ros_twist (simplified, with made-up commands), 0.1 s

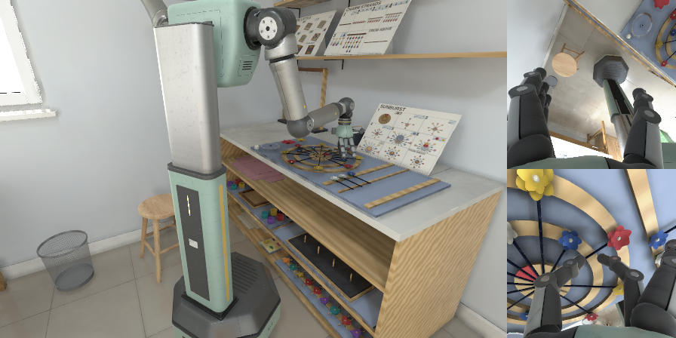R 475 -400 870, -10 -6 -99, -84 -52 12, 17, tips 0 -18 145, 23 102 129, 0 17 147, -23 102 129. L 411 330 1315, 0 0 -100, 0 -100 0, 126, tips 0 76 145, 23 -74 147, 0 -74 147, -23 -74 147. Base. Camera -792 -690 1308, 78 50 -38, 53 -85 -2

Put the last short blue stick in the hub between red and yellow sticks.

right_twist: {linear: {x: -0.119, y: -0.092, z: 0.003}, angular: {x: -0.01, y: 0.00, z: 1.79}}
right_gripper: {position: 0.017}
right_thumb: {thumb_x: 0.000, thumb_y: 0.000, thumb_z: 0.000}
right_index: {index_x: 0.000, index_y: 0.000, index_z: 0.000}
right_middle: {middle_x: 0.000, middle_y: 0.000, middle_z: 0.000}
right_ring: {ring_x: 0.000, ring_y: 0.000, ring_z: 0.000}
left_twist: {linear: {x: -0.002, y: -0.003, z: 0.002}, angular: {x: 0.00, y: 0.00, z: 0.00}}
left_gripper: {position: 0.126}
left_thumb: {thumb_x: 0.000, thumb_y: 0.000, thumb_z: 0.000}
left_index: {index_x: 0.000, index_y: 0.000, index_z: 0.000}
left_middle: {middle_x: 0.000, middle_y: 0.000, middle_z: 0.000}
left_ring: {ring_x: 0.000, ring_y: 0.000, ring_z: 0.000}
cmd_vel: {linear: {x: 0.000, y: 0.000}, angular: {z: 0.00}}
